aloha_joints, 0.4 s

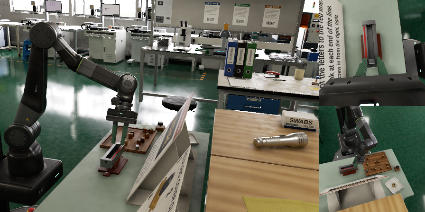R joints -14 23 91 -25 74 113, 501 -45 79, 0 -42 -91, -100 1 0, 26. Torso joints 255. Camera 833 -1041 577, -17 93 -32, 98 19 6
[-0.244, 0.400, 1.595, -0.440, 1.289, 1.978, 0.24, 0.255]

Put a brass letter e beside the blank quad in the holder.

[-0.247, 0.388, 1.578, -0.435, 1.315, 1.959, 0.24, 0.255]
